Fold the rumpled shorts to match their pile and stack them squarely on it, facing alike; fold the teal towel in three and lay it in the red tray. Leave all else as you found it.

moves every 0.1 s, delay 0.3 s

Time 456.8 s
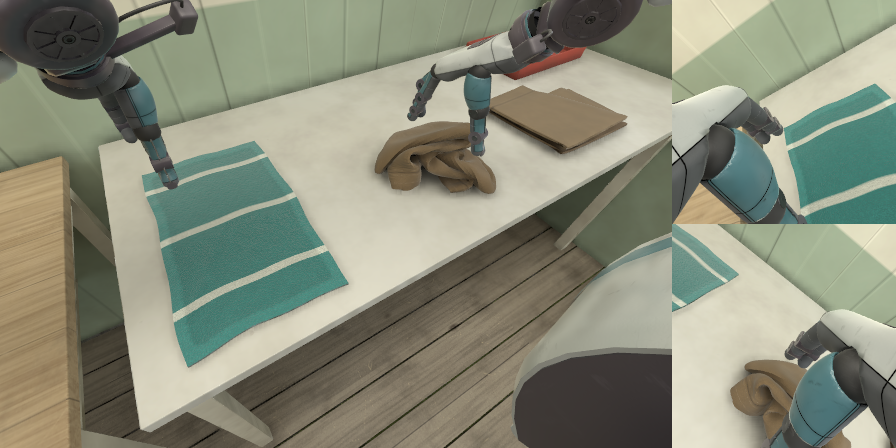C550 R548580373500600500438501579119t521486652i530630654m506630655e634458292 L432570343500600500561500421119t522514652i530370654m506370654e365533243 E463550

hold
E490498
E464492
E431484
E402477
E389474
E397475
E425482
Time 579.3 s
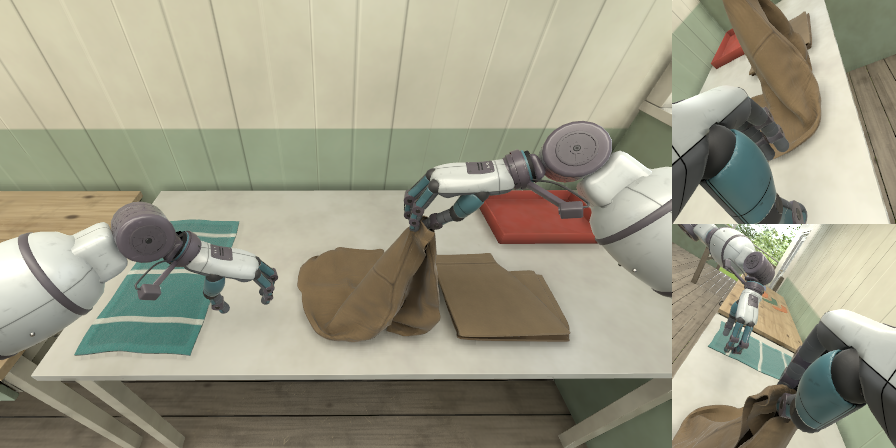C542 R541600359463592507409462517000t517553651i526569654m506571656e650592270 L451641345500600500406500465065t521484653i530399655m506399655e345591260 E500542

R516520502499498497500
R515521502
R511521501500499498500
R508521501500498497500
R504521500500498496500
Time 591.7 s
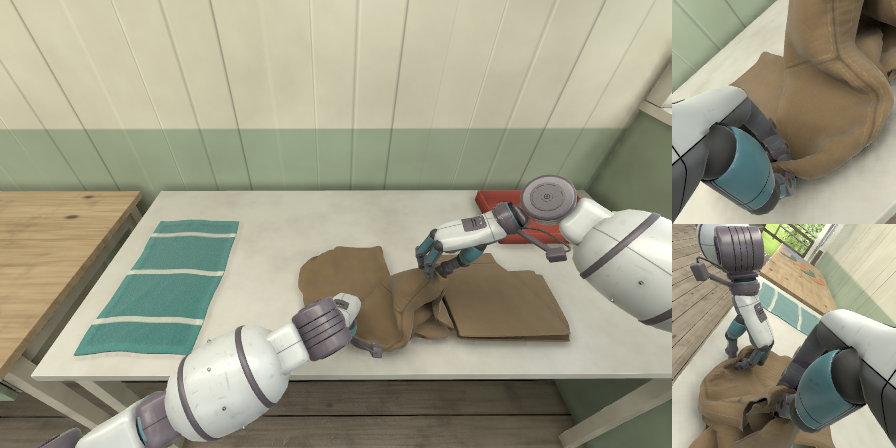C542 R553633358479598502403479508000t517553651i526569654m506571655e650596265 L506677345500600500476500403001t522450650i530429653m506428652e397641267 E500542

L500503499m501507497
Lt503474488m500507497
L499502500t503474488i499522491m500508497
Lt503473488
L499503500
Li501523491m500508497
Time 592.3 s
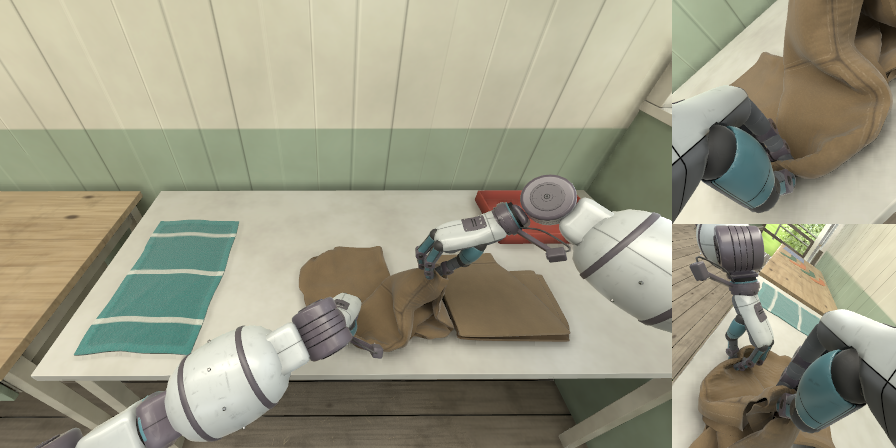C542 R553633358479598502403479508000t517553651i526569654m506571655e650596265 L506676345500600500476500403000t522449650i529428654m506430652e397641267 E500542

hold
Lt504472487
L500503500i499523490m501508496
Lt503471487m501508496
hold
hold
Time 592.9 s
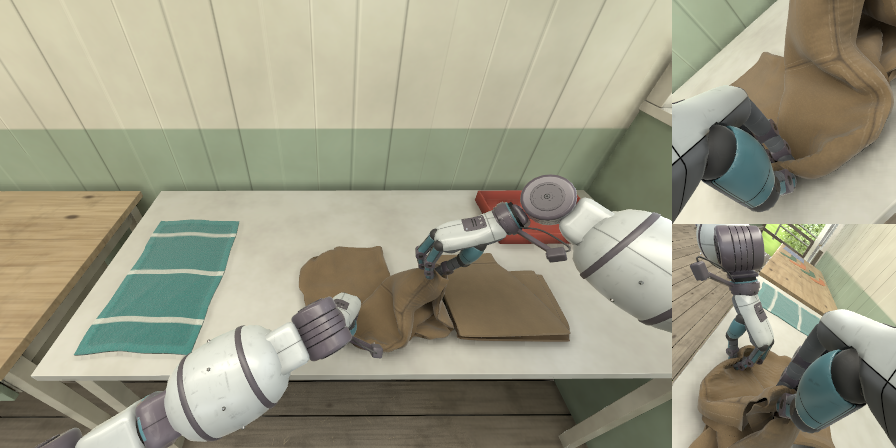C542 R553633358479598502403479508000t517553651i526569654m506571655e650596265 L506676345500600500476500403000t522449651i530429654m505432653e397641267 E500542

Li503524490
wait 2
Lm501508496
R500500500 L499501500500501500500
R499499499 L498497500500502500500
R498498497 L497491500499504500500
R497497495 L496484500499505500500
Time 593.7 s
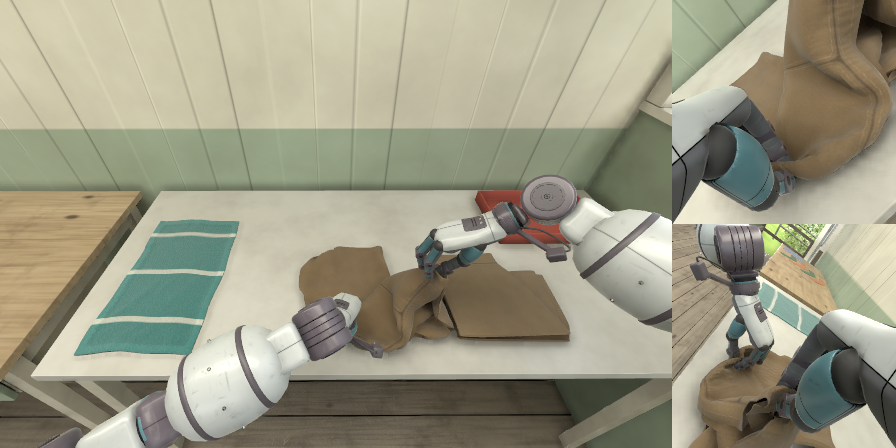C542 R553633358479598502403479508000t517553651i526569654m506571655e650596265 L506676345500600500476500403000t521449651i527429654m505432653e397641267 E500542

R497496493 L494478501500507500500
R496496492 L492475500500508500500
R496496491 L490474500500509500500
R495497491 L490476500500510500500
R495497491 L488477501500511500500
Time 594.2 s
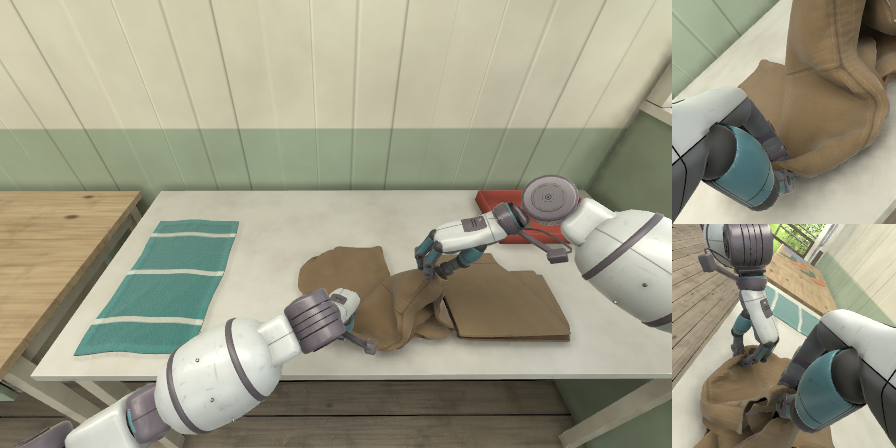C542 R552632356479598502403479508000t517553651i526569654m506571655e651595264 L504670345500600500469500405000t521449651i527429654m505432653e393638269 E500542

R494498490 L488478500500513499500e475477508
R494498490 L485479500500514499500
R493498490499499499500 L484479499500514499500
R493498489 L483479499500514498500
R493498489 L483480499500515498500
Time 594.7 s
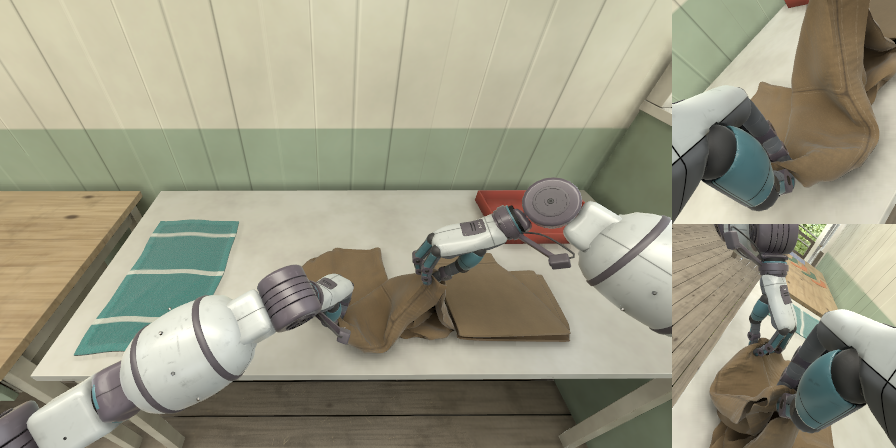C542 R550630351479598502403479509000t517553651i526569654m506571655e652594262 L498658345500600501451501413000t521449651i527429654m505432653e383629273 E500542

R494498489 L481480499500515498500
R494499489 L480481498500514499500
R493499488500500499500 L478482499500514499500
R493499488 L477483499500515499500
R492498488 L476484499500515498500
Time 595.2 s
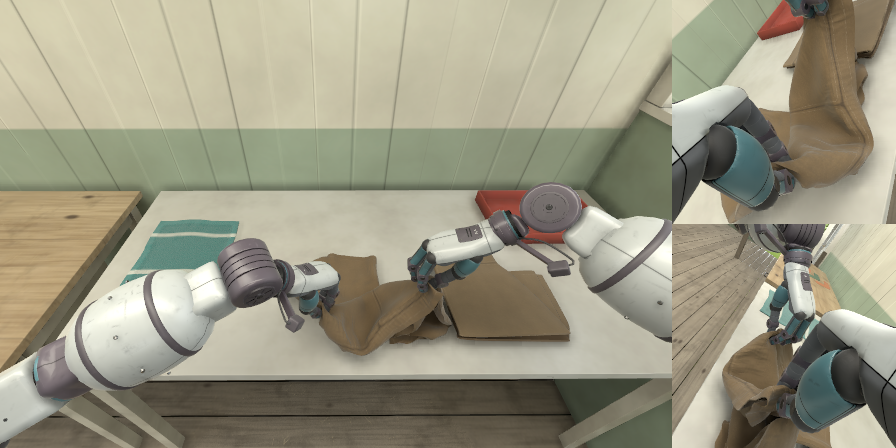C542 R547629346480598501402480508000t517553651i526569654m506571655e653594261 L490647345503600502430503429000t521449651i527428654m506432653e369616274 E500542

R492499489 L475484498500514498500
R492499488 L473485498500514498500
R492499487500500499500 L472485498500515499500
R492499487 L473487498500514499500
R492500489 L475489498500512499500
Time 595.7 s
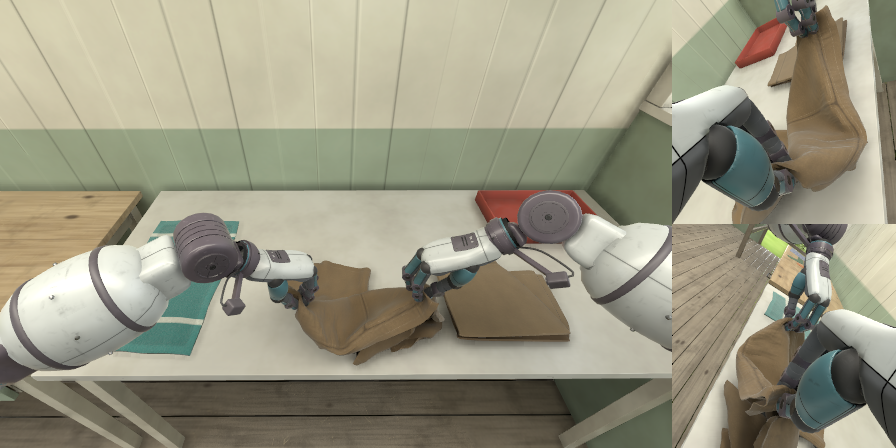C542 R543629340481598502402481508000t517553651i526569654m506571655e654593259 L478639344505600502414506449000t521449651i527428654m506432653e357603271 E500542

R494500491 L480492499500510499500
R496500493 L485494500500507499500
R498500496 L490497500500505500500
hold
hold
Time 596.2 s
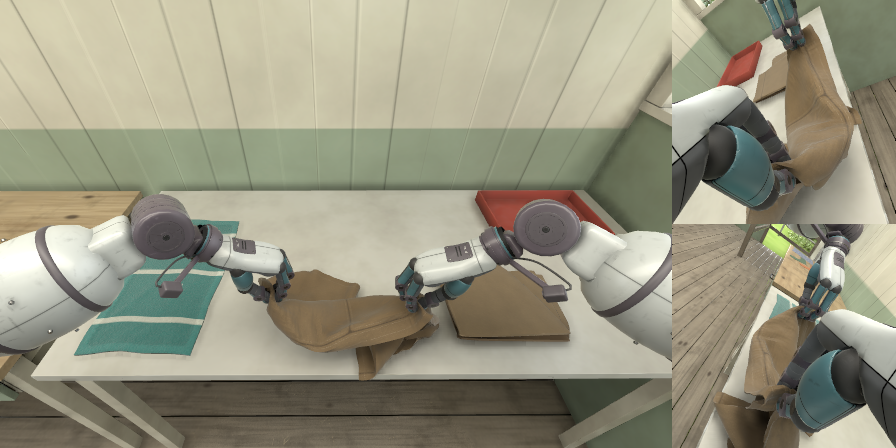C542 R539628334482598502402482508000t517553651i526569654m506571655e655593258 L465632343508600503405508470000t522449651i526428654m506432653e348592266 E500542

hold
hold
hold
hold
hold
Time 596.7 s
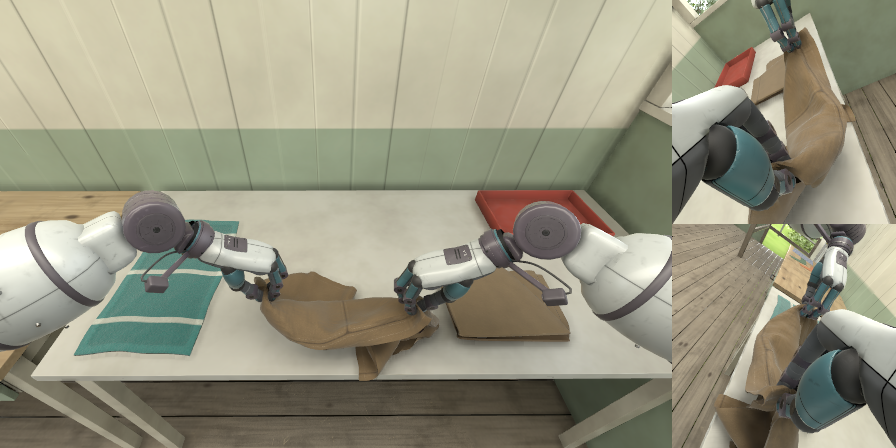C542 R538628333482598502402482508000t517553651i526569654m506571655e655593258 L463631343508600502404508474000t522449651i526428654m506432653e347591265 E500542

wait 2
R500499500 L500499499
R500496499 L499497498
R500492498 L499495496
R499486497 L498491493500501499500
R499481497500501501500 L497488491500501498500
R499477496 L496484490500501498500
R499475495500501501500 L497482489500501498500
R499473495500501502500 L497481488500501498500
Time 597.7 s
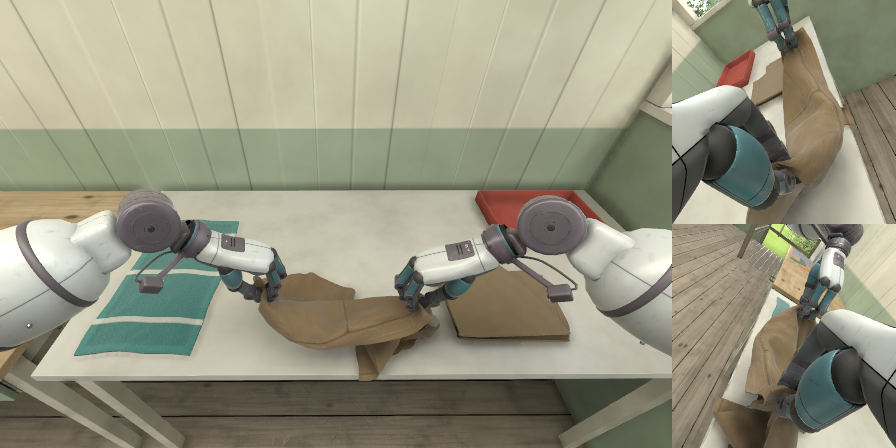C542 R538624332482598502402482508000t517553651i526569654m506571655e655592258 L462629340509600502404509475000t522449651i526428654m506432653e346590264 E500542

R500473496e505488502 L496482489500501498500
R499473496500500502500e504488503 L497481489500502498500
R499473496 L497481490500502498500
R499472496500501502500 L497479491500501498500m501508496
R499473496 L497480491500501498500
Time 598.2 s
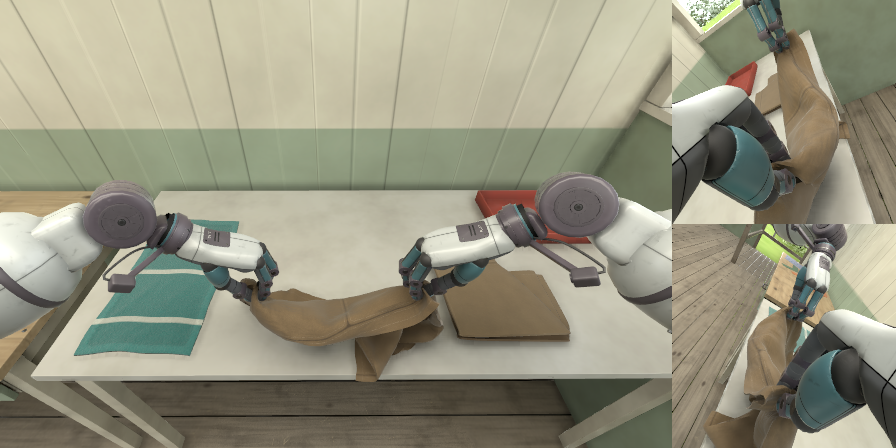C542 R538611330480598502403479510000t517553651i526569654m506571655e657587258 L461619335512599503404513476000t522449651i526428654m506432653e342584260 E500542

R499473495500501502500 L497480491500501498500
R499473496500501502500 L497479492500501497500e493486494
R499472496500501502500 L498479493e494486495
R499473496 L497479493500501498500
R500472496500501501500 L498479493
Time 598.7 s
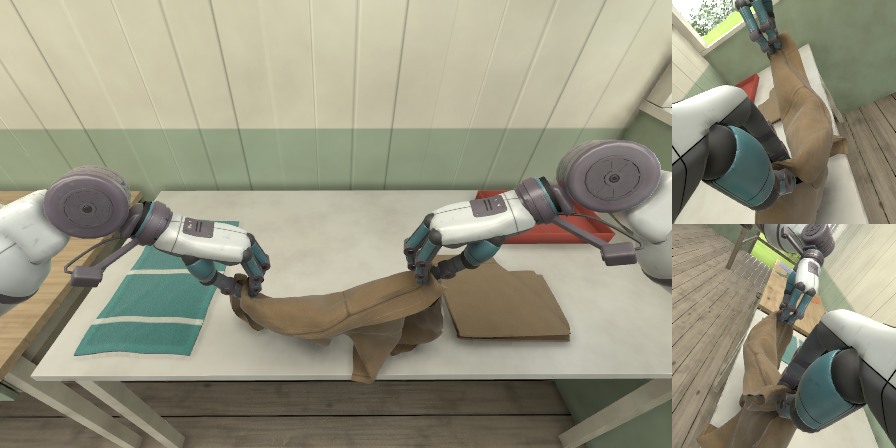C542 R537597328477597503403476511000t517553651i526569654m506571656e659582259 L459609330516599503404516478000t522449651i526428654m506432653e339579257 E500542

R499474496500501502500 L498480493500501498500
R499473496500501502500 L498478494501501498500
R500472496500501502500 L498477494500501498500
R500472496 L498477494500501498500
R499473497500501501500 L498477495500501498500
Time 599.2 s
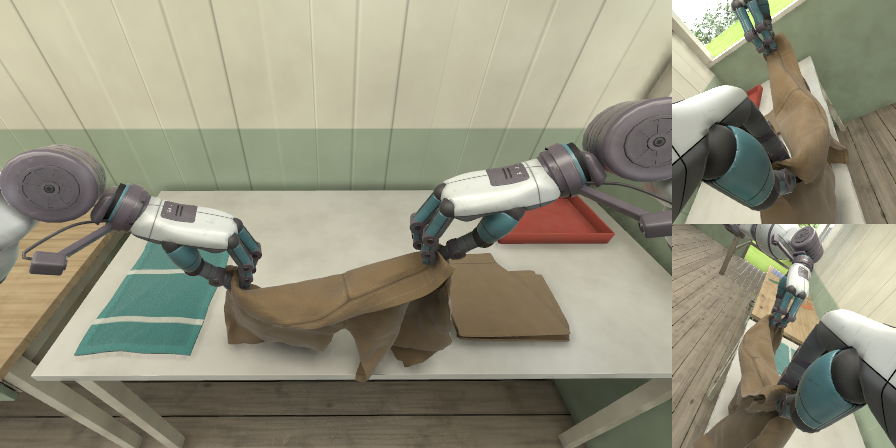C542 R536583326474596503404474513000t517553651i526569654m506571656e660578261 L458598327520598503404520480000t522449651i526428654m506432653e336573254 E500542

R499473496500501502500 L498477495500501498500
R499473496501501502500 L498477496500501498500
R499476496 L498479496500501498500
R499479497500501501500 L499481497
R500484498500501501500 L499486498500501499500
